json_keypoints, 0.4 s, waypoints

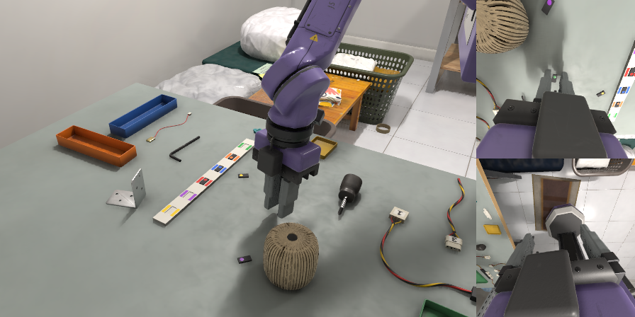R 419 61 223, 0 0 -100, 0 -100 0, 94. L 389 611 28, 3 8 -100, 91 -42 0, 20. Camera 250 1107 468, 33 -76 -56, -92 -39 -1
{"right": {"points": [419.5, 60.5, 343.3, 419.5, 117.5, 223.3, 419.5, 3.5, 223.3]}, "left": {"points": [385.2, 600.9, 148.0, 407.3, 602.4, 28.4, 371.3, 619.0, 28.5]}}

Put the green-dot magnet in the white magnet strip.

{"right": {"points": [419.7, 60.7, 343.2, 419.6, 117.7, 223.2, 419.6, 3.7, 223.2]}, "left": {"points": [385.2, 601.3, 134.2, 407.3, 602.8, 14.6, 371.2, 619.4, 14.7]}}
